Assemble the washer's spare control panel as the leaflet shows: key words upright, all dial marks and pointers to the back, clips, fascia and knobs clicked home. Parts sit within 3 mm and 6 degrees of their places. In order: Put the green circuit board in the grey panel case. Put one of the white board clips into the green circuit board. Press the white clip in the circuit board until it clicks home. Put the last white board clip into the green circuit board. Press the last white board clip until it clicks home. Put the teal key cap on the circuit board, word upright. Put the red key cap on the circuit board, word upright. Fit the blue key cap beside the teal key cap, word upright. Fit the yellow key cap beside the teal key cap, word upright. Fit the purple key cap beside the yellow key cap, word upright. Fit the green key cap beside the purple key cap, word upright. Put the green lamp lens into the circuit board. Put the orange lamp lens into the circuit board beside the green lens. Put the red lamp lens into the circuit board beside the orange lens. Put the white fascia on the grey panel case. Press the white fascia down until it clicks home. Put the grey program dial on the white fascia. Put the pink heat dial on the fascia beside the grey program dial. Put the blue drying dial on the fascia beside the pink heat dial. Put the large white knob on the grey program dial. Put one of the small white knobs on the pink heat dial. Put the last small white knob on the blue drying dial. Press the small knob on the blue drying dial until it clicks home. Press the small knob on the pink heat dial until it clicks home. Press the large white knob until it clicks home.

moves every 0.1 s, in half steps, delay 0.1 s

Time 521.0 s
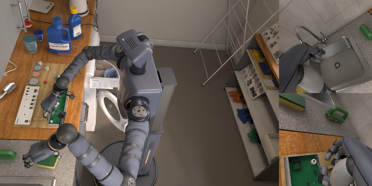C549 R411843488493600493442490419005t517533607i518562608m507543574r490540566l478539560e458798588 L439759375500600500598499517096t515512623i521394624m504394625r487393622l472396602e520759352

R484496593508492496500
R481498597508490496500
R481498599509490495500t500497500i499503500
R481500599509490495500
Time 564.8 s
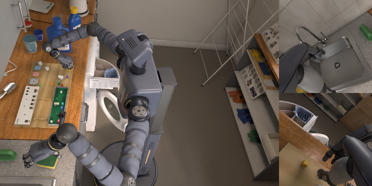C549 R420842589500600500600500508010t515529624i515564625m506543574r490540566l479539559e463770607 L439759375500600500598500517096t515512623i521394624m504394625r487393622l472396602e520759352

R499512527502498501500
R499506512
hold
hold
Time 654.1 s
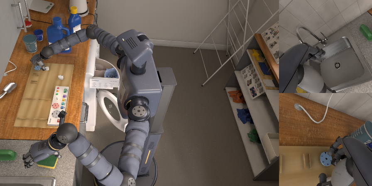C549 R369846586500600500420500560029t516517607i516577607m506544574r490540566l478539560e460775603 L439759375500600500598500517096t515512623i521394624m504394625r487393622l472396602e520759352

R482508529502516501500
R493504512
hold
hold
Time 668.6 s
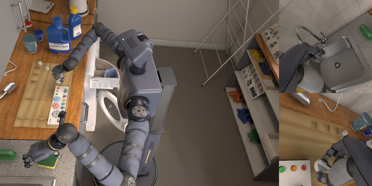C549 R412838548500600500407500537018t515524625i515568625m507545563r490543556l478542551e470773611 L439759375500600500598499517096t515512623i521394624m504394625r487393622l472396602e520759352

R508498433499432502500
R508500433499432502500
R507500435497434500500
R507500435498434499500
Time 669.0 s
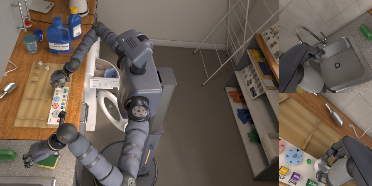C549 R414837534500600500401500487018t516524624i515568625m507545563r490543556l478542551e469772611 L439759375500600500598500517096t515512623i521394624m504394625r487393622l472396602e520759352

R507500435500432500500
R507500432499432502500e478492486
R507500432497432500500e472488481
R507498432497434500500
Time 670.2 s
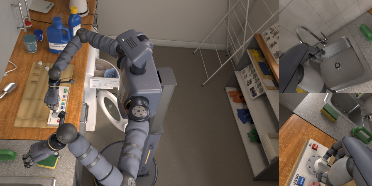C549 R419840493500600498499498400018t516524624i515568625m507545563r490543556l478542551e447773588 L439759375500600500598499517096t515512623i521394624m504394625r487393622l472396602e520759352

hold
R502500501t500507499i501493499m500500499
R502500501499500502500t499505499i500495499m500500501r500500501l501500501
Rt499504499i500496499m500500502r500499502l501499502
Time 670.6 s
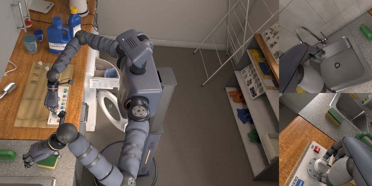C549 R419841492500600498503498400018t515524624i515569625m507545563r490543556l478542551e447774587 L439759375500600500598500517096t515512623i521394624m504394625r487393622l472396602e520759352

Rm500499503r500499503l501499503
R500502500502500501500i501495499m500499503
R498506499503500502500
R500510497e495496494
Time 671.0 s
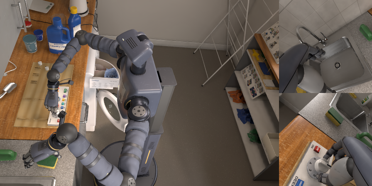C549 R419842492499600499503499400018t514523624i515569625m507544567r490542559l479541554e447774587 L439759375500600500598499517096t515512623i521394624m504394625r487393622l472396602e520759352

R500512500
R500512500
R500512500
R500508500t501505499m500500501r500499501l500500501
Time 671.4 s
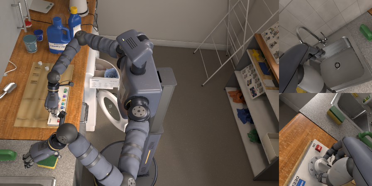C549 R419844492499600499503499400018t514523624i515569625m507544567r490542559l479541554e446774586 L439759375500600500598499517096t515512623i521394624m504394625r487393622l472396602e520759352

hold
hold
Rt500504500i500496500
Rt500501500i500499500
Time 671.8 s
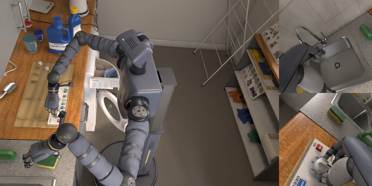C549 R419845492499600499503499400018t515523624i515569625m507544568r490541560l478541555e446775586 L439759375500600500598500517096t515512623i521394624m504394625r487393622l472396602e520759352

Rt500499500i500501500
Rt500498500i500502500
Rt500497500i500503500
Rt500497500i500503500
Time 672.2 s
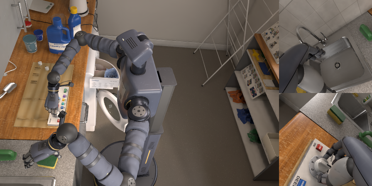C549 R419845492499600499503499400022t515521624i515572626m507544568r490541560l478541555e446775586 L439759375500600500598499517096t515512623i521394624m504394625r487393622l472396602e520759352

Ri500503500m500500502r500500501l500499501
Ri500502500m500500504r500500502l500500502
Rm500500505r500499504l500500502
Ri500501500r500499504l500500502
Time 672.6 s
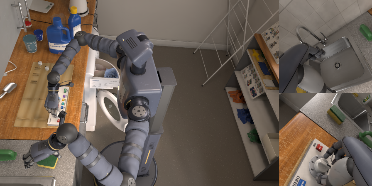C549 R419845492499600499503499400025t515519624i515574626m507543572r490540563l478540557e446775586 L439759375500600500598499517096t515512623i521394624m504394625r487393622l472396602e520759352

Rm499500502l500500502
R502496501m499500501r500500502
R502490501m500500501
R499476502m500500501
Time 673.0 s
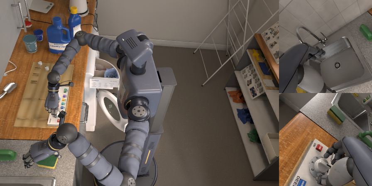C549 R419843492499600499503499400025t515519624i515575626m506543574r490540566l478540558e446774586 L439759375500600500598499517096t515512623i521394624m504394625r487393622l472396602e520759352

R498464503l501499501
R489466524500510500500
R477478550501522498500
R467490573500532500500e534482551
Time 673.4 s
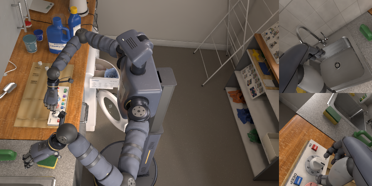C549 R416837497499600500495499400025t515519624i515575626m506543574r490540566l479539559e449771591 L439759375500600500598499517096t515512623i521394624m504394625r487393622l472396602e520759352

R461496583498536499500e538484552
R458498591498538499500e542484553
R455500594500540500500t500503500i500496500
R454500596500542500500t500504499i500495499
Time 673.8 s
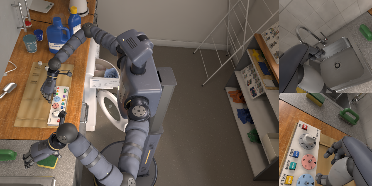C549 R406837519499600499463499407023t515520624i515573626m506543574r490540566l479539559e458768602 L439759375500600500598499517096t515512623i521394624m504394625r487393622l472396602e520759352

R454500596501542498500t500502500i500497500
R454500599501542498500t500503500i500497500
R454500599500544500500t500500501i500500501
R454502599502544501500
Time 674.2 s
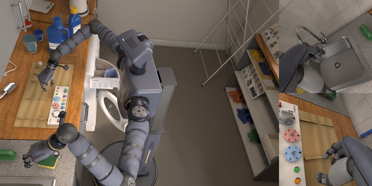C549 R397837538500600499438499421019t515523624i515571626m506543574r490540566l479539559e467766610 L439759375500600500598500517096t515512623i521394624m504394625r487393622l472396602e520759352

R454500599502542501500t500499500i500501500e524486518
R453498597500542500500
R453500597500542500500
R454502599501542498500
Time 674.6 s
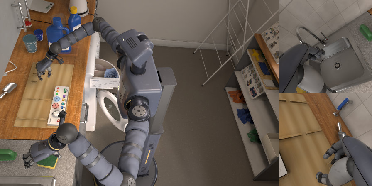C549 R387837559500600499416499445020t515522624i515572626m506543574r490540566l479539559e471765613 L439759375500600500598500517096t515512623i521394624m504394625r487393622l472396602e520759352

R453500597500542500500
R453500597502542501500
R456500597503542500500
R458502591503540500500
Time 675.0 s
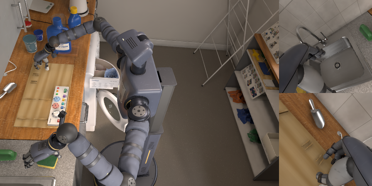C549 R377837581500600500403500474021t515522624i515572626m506543574r490540566l479539559e471765614 L439759375500600500598500517096t515512623i521394624m504394625r487393622l472396602e520759352

R460504585502538501500e485498491
R463508578502534501500
R466510570502530501500
R477520550500522500500
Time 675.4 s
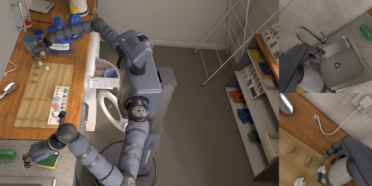C549 R368839598500600500400500500021t515522624i515572626m506543574r490540566l479539559e468766611 L439759375500600500598500517096t515512623i521394624m504394625r487393622l472396602e520759352

R485526529502514501500
R494520511
hold
R502500501500500500500
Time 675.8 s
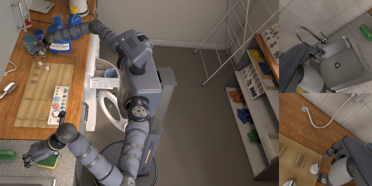C549 R366843602500600500400500507021t515522624i515572626m506543574r490540566l479539559e466768609 L439759375500600500598499517096t515512623i521394624m504394625r487393622l472396602e520759352

R502500501
hold
R500502500500502500500
R500512500500520500500
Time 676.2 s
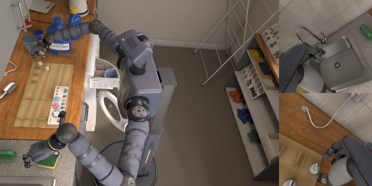C549 R367843602500600500400500507021t515522624i515572626m506543574r490540566l479539559e466768609 L439759375500600500598499517096t515512623i521394624m504394625r487393622l472396602e520759352

R499524502500540500500
R499532502500536500500
R498538499500522500500
R499534502500510500500
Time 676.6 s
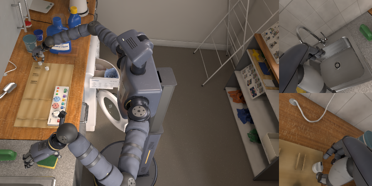C549 R366850602500600500405500531021t515522624i515572626m506543574r490540566l479539559e463770607 L439759375500600500598499517096t515512623i521394624m504394625r487393622l472396602e520759352

R500524500t500503500i500496500
R502512501t500505500i500494500
Ri500494500
Rt500504500i500495500
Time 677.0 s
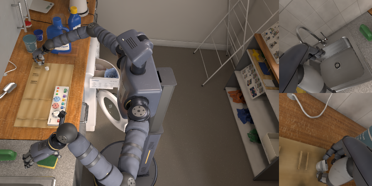C549 R366853603500600500405500531014t515526624i515566626m506543574r490540566l479539559e462771606 L439759375500600500598500517096t515512623i521394624m504394625r487393622l472396602e520759352

Ri500496499
Rt501506499i501492498m500500498r500501498l500500499
Rt501508498i501491497m500500497r500500497l500500497
R500494500t501509498m500500497l501500497
